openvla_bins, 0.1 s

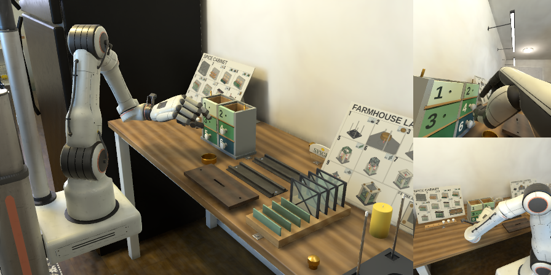R -13 -65 1576, 86 47 21, 45 -49 -75, 21, tips 22 37 176, 21 97 178, 9 62 105, -14 57 93, -30 56 84. Base. Camera 694, -2 -92 -39

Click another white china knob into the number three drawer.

119 117 140 118 120 130 40 128 128 128 128 128 128 128 128 128 128 128 128 128 128 128 128 128 128
